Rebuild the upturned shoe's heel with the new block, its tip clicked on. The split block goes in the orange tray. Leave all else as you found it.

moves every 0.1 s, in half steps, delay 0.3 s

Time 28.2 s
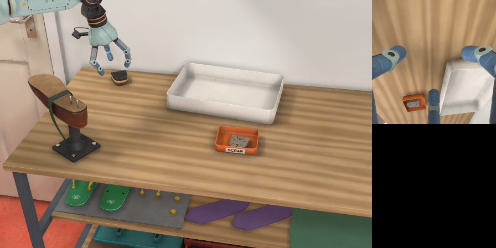C534 R438677602518598510567480572079t500452647i541524647m459524646e353619549

B500505500
B500506500
B499506500
B499506500
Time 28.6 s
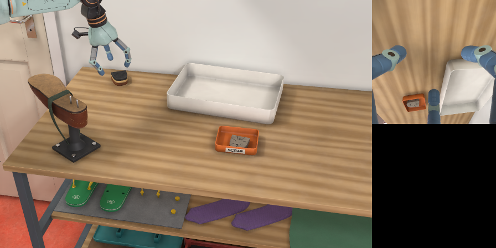C534 R438677601518598510567480572079t500452647i541524647m459524646e353619549

B499507500
B499508500
B499509500
B499509500
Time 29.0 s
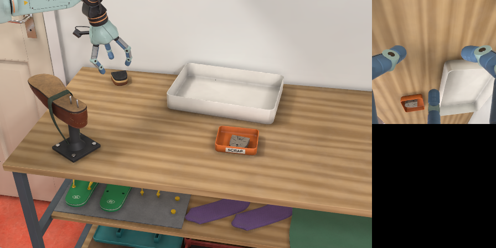C534 R439677604518598510567480572079t500452647i541524647m459524646e353619551

B499509500
B499510500
B499510500
B499510500
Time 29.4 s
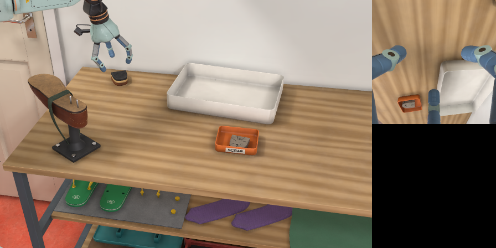C534 R439677608518598510567480572079t500452647i541524647m459524646e354619555

B499511500
B498511500
B498511500
B499510500
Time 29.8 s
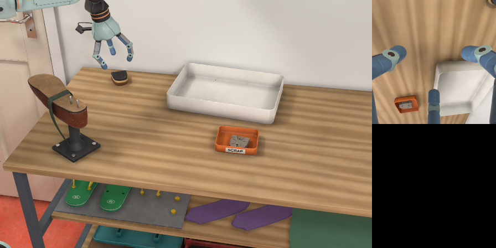C534 R439677612518598510567480572079t500452647i541524647m459524646e354619559

B499510500
B499510500
B499510500
B499510500
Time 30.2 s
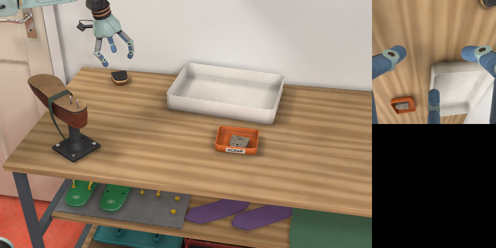C534 R439677617518598510567480572079t500452647i541524647m459524646e354619564

B499509500
B499508500
B499508500
B499508500
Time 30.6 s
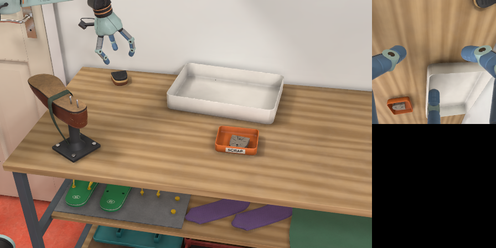C534 R440677621518598510567480572079t500452647i541524647m459524646e355619569

B499507500
B499506500
B499504500
B500504500
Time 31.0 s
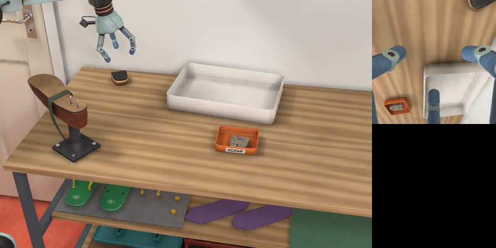C534 R440677625518598510567480572079t500452647i541524647m459524646e355619572

B500503500
B500502500
hold
hold
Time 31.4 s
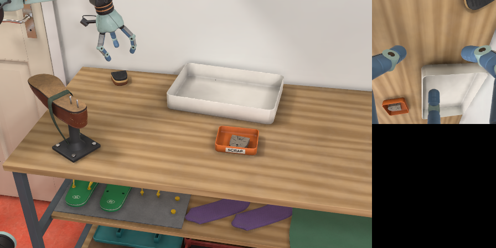C534 R440677627518598510567480572079t500452647i541524647m459524646e355619574

R500500500
hold
hold
hold
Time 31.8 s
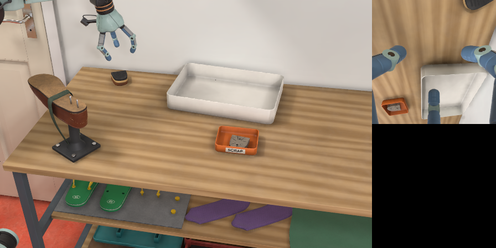C534 R441677627518598510567480572079t500452647i541524647m459524646e355619575

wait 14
B500501500
B498505500
B496511500
B494518500
B492524500
B490529500
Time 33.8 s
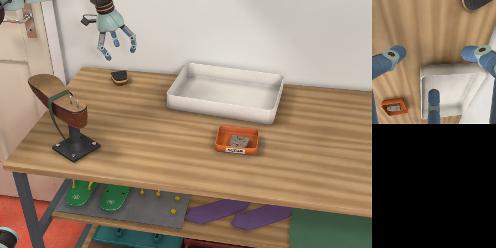C534 R440677628518598510567480572079t500452647i541524647m459524646e355619576

B489532500
B488534500
B488534500
B489532500
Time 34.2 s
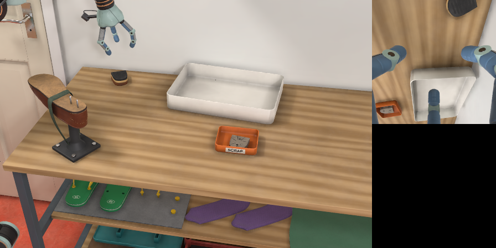C534 R439677640518598510567480572079t500452647i541524647m459524646e354619586

B490529500
B492524499
B494518499
B496511500
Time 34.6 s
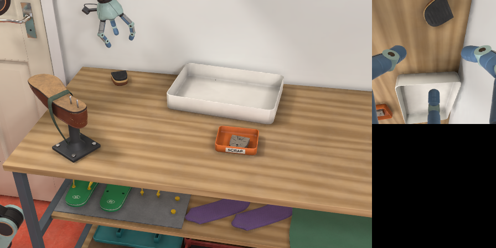C534 R437677655518598510567480572079t500452647i541524647m459524646e352619601

hold
hold
hold
hold
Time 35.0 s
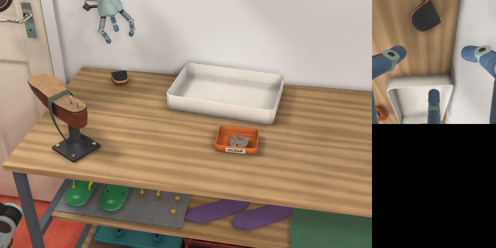C534 R436677663518598510567480572079t500452647i541524647m459524646e351619610

hold
hold
hold
R498522501498500501500
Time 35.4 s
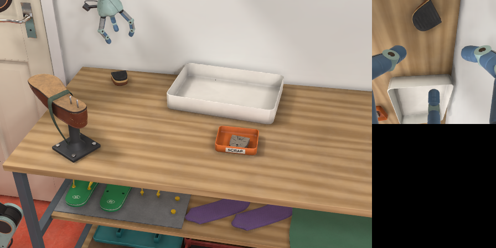C534 R436677662518598510567480572079t500452647i541524647m459524646e351619609

R496550505496500505500
R494582509494500512500
R492606510491500518500
R492616510489502522500
R494610509489502520500
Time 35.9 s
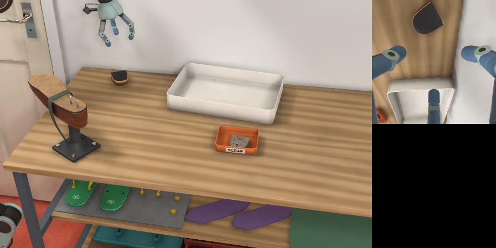C534 R435682662517598509567482572079t500452647i541524647m459524646e351621610

R495582506494500512500
R497554502
R500524500
R500508500500500500500
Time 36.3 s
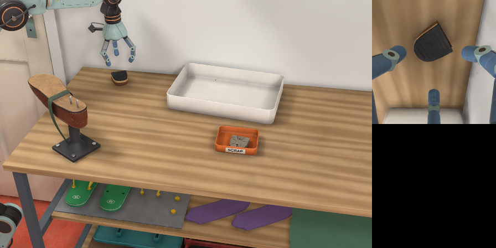C534 R433706664502600501569498572079t500452647i541524647m459524646e358639617

hold
hold
R502512496t500505500i496497500m504498500
R503526493
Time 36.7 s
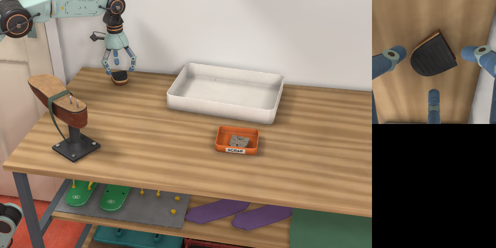C534 R433713665500600500569500572079t500452647i541524647m459524646e360643618

R502536496t500505500i496497500m504498500
R502538499t500505500i496498500m504497500
R500532500t500505500i496498500m504497500
R500522500t500506500i496498500m504497500
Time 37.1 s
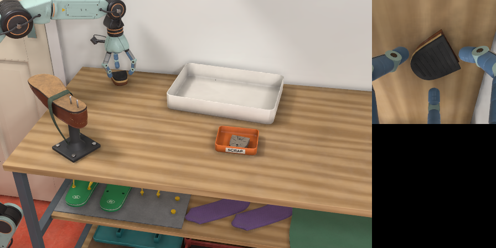C534 R433717664500600500569500572072t500456647i538522647m462522647e360644618

R500510500t500506500i496498500m504498500
R500504500t500506500i496498500m504498500
Rt500501500i499500500m501500500
Rt500504499i495497499m504497499
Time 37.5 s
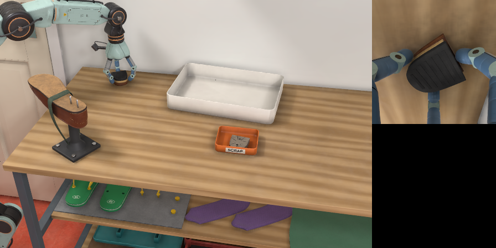C534 R433723664500600500569500572061t500462647i534519647m466519647e361646618

Rt500507498i491494498m509494498
Rt500510497i488493497m511492497
hold
Ri490494497
R500500500
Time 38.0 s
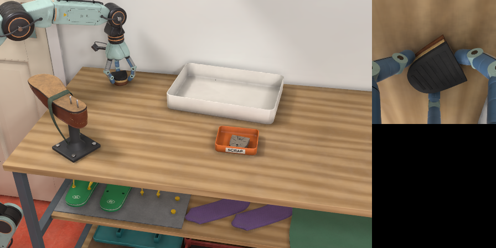C534 R433723664500600500569500572057t500464647i532519646m468519646e361646618

hold
R500498500
R499482496
R497462485
R494446460500498500500
R492434432500494500500
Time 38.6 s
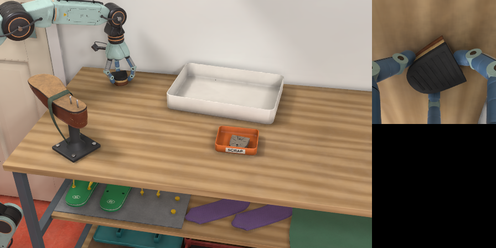C534 R433722664500600500569500572056t500465647i531518646m468519646e361646618

R489428410500490500500
R488426401498486501500
R487424397498482501500
R489424396498480501500m510491497
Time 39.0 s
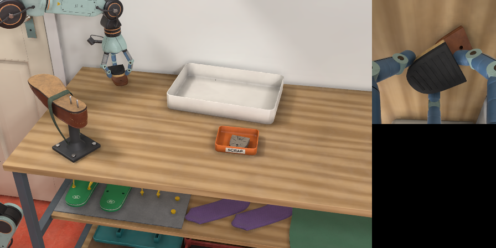C534 R432710653501600500567499574056t500465647i531518646m468519646e358633611

R487426397498480501500
R488426394498480501500
R488430394498480501500
R488434391499480503500
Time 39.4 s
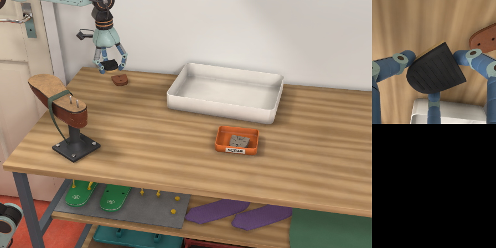C534 R429694631501600500556499583056t500465647i531518646m468518646e352614598

R487440390499480503500
R486446385498480501500
R487454383497480499500i492494498m510492497
R486462381498480501500
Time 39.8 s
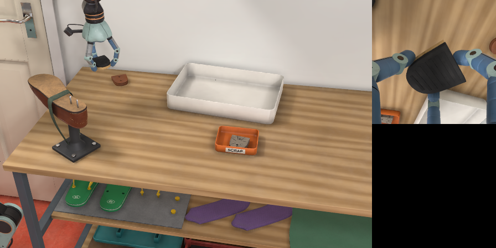C534 R426679608500600501543499590056t500465647i531518646m468518646e344603586

R485470379498480501500
R486476378498482501500
R488484391498488501500
R490490408498494501500
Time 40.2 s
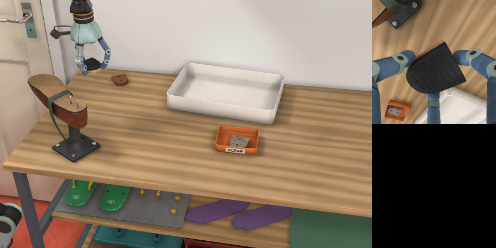C534 R423670582500600501529499596056t500465647i531518646m468518646e338596575

R492496435
R495498457499498498500
R497500475
R498500487
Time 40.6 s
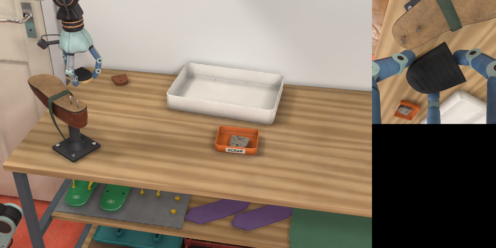C534 R421667560500600501521499598056t500465647i531518646m468518646e334594568

R500500493
hold
R500498500498500501500
hold
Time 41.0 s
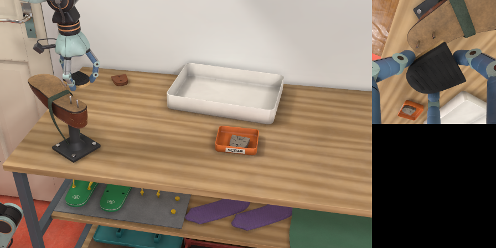C534 R420667555500600501521499598056t500465647i531518646m468518646e334594566

hold
R501498516
R506496537500502500500
R511510565502504499500
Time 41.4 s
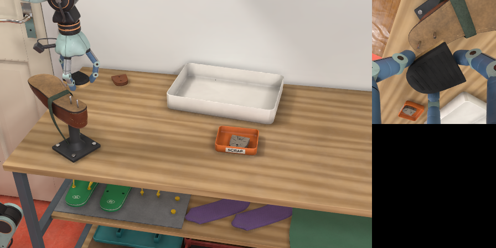C534 R420666555500600500521500598056t500465647i531518646m468518646e334594566

R515528589502508499500
R516540608502514499500
R517546617502518499500
R520548620503520498500
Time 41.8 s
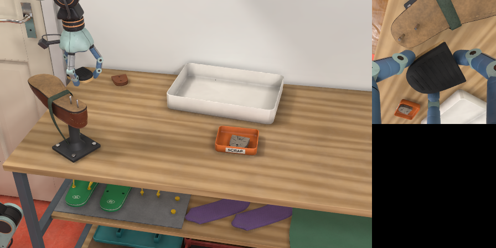C534 R422668565500600500523500597056t500465647i531518646m468518646e335594568

R520548620502522496500
R520548620502522496500
R520548620503522498500
R519548618505522497500
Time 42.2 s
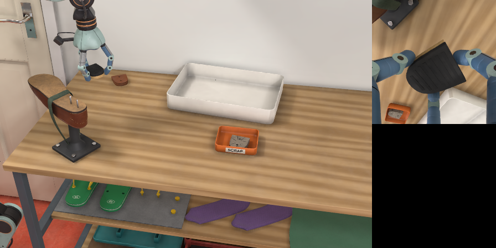C534 R426678590501600501536499593056t500465647i531518646m468518646e339598576

R518548621505522497500
R519546618503520498500i493494498m509491497
R520548617503520498500
R520548617505520497500
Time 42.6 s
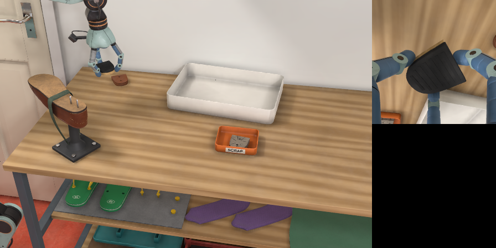C534 R430688616503600501551497586056t500465647i531518646m468518646e346605587

R519546616505520497500
R518542607503514498500
R515538592502508499500
R511528565502504499500
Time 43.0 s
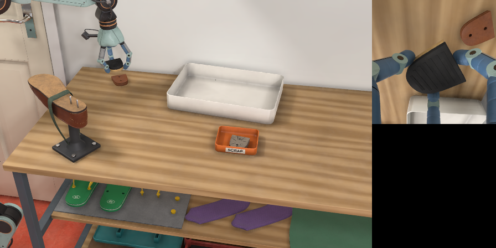C534 R434699642505600503564495577056t500464647i531517646m467518646e354617600

R508518543502502499500
R505508525
R503506515
R502502506502500499500
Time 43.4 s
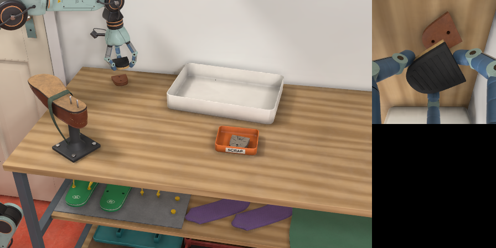C534 R437706660506600503568494573056t500464647i531518646m467518646e359634613

R501500502
hold
hold
R494512502499500503500
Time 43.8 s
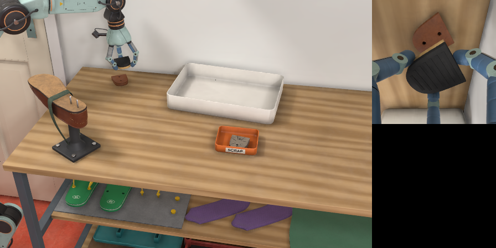C534 R438707663506600504568493573056t500464647i531517646m467518646e359639615

R488526504498500504500
R485538506496500505500
R485544506496498508500
R488544504
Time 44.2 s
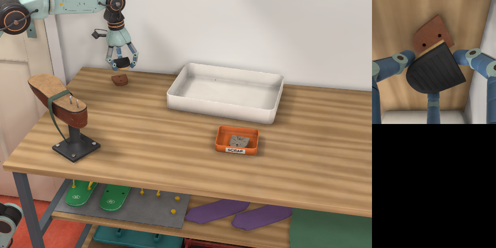C534 R437709663505600503568494573056t500464647i531517646m467518646e359639615

R492536503498500504500
R496528501
R498520501
R500516500
